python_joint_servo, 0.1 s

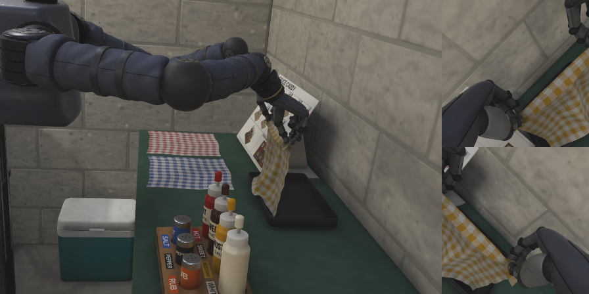R joints 89 29 -91 88 56 -61 54, 662 -75 227, 8 2 -100, 97 22 8, 0, tips 16 44 122, 23 56 125, 6 56 124, -10 43 56, -22 42 51. L joints 62 28 -50 91 40 -79 33, 660 127 226, 8 -2 -100, -97 21 -8, 0, tips 17 -45 122, 21 -59 125, 4 -57 125, -13 -54 121, -28 -56 109. Torso joints 782. Base. Camera 300 -1231 605, 15 93 -33, 99 -13 9
right.servo_j([1.556, 0.512, -1.580, 1.529, 0.984, -1.072, 0.951])
right.gripper.move(0.000)
right.move_thumb(0.016, 0.044, 0.122)
right.move_index(0.023, 0.056, 0.125)
right.move_middle(0.006, 0.056, 0.124)
right.move_ring(-0.010, 0.043, 0.056)
right.move_little(-0.022, 0.042, 0.051)
left.servo_j([1.083, 0.493, -0.867, 1.580, 0.701, -1.375, 0.577])
left.gripper.move(0.000)
left.move_thumb(0.017, -0.045, 0.122)
left.move_index(0.021, -0.059, 0.125)
left.move_middle(0.004, -0.057, 0.125)
left.move_ring(-0.013, -0.054, 0.121)
left.move_little(-0.028, -0.056, 0.109)
torso.move(0.782)
base.move(0.000, 0.000, 0.000)

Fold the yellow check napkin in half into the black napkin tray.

right.servo_j([1.552, 0.487, -1.609, 1.461, 0.990, -1.026, 0.937])
right.move_thumb(0.017, 0.056, 0.117)
right.move_index(0.022, 0.049, 0.122)
right.move_middle(0.006, 0.050, 0.121)
left.servo_j([1.086, 0.474, -0.883, 1.511, 0.691, -1.331, 0.555])
left.move_thumb(0.017, -0.059, 0.115)
left.move_index(0.020, -0.049, 0.121)
left.move_middle(0.004, -0.053, 0.123)
torso.move(0.783)
